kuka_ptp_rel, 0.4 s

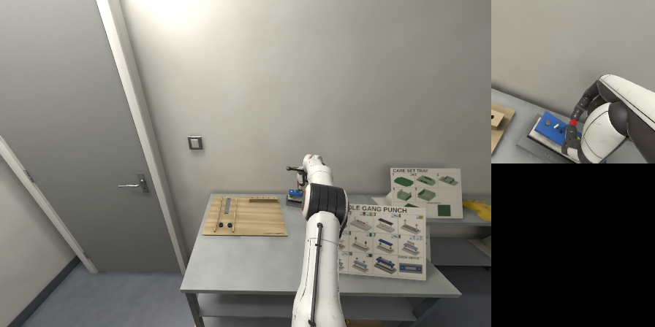R joints 34 47 60 -5 39 -18, 772 -440 131, 5 -2 -100, 87 -49 5, 1, tips 25 49 155, 26 80 156, 9 63 92, -14 60 82, -31 59 74. Torso joints 510. Base. Camera 30 129 756, 85 -24 -46, -27 -96 0

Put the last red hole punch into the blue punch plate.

PTP_REL {A1 -0.02, A2 0.16, A3 0.58, A4 0.32, A5 -0.86, A6 0.15}
GRIP(0.0)
